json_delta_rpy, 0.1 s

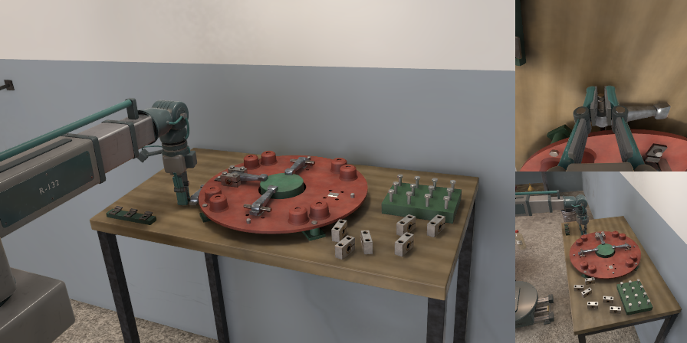R 662 -5 839, 0 0 -100, 96 27 0, 9. Camera -374 -805 1468, 80 44 -41, 44 -89 -9

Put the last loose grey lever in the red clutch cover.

{"arm": {"position": {"x": -1.4, "y": 3.3, "z": -0.1}, "grip": 0.00}}
